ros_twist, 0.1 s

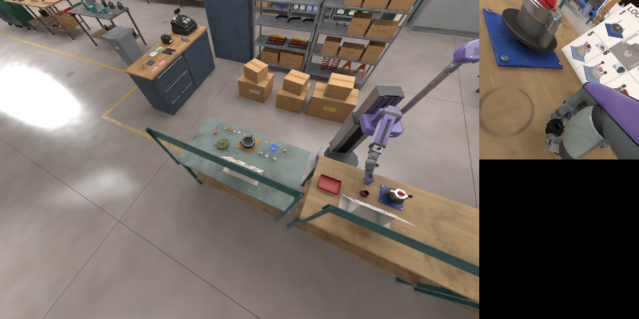R 631 -121 35, 0 0 -100, 95 32 0, 20, tips 15 29 122, 24 64 123, 6 64 123, -8 29 66, -17 31 57. Base. Camera 1362 -1116 1626, -45 -16 -88, -17 98 -9

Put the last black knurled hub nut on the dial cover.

twist: {linear: {x: 0.056, y: 0.091, z: 0.105}, angular: {x: 0.00, y: 0.00, z: 0.48}}
gripper: {position: 0.005}
thumb: {thumb_x: 0.000, thumb_y: 0.000, thumb_z: 0.000}
index: {index_x: 0.000, index_y: 0.000, index_z: 0.000}
middle: {middle_x: 0.000, middle_y: 0.000, middle_z: 0.000}
ring: {ring_x: 0.001, ring_y: 0.002, ring_z: -0.017}
little: {little_x: 0.000, little_y: 0.000, little_z: 0.000}
cmd_vel: {linear: {x: 0.000, y: 0.000}, angular: {z: 0.00}}
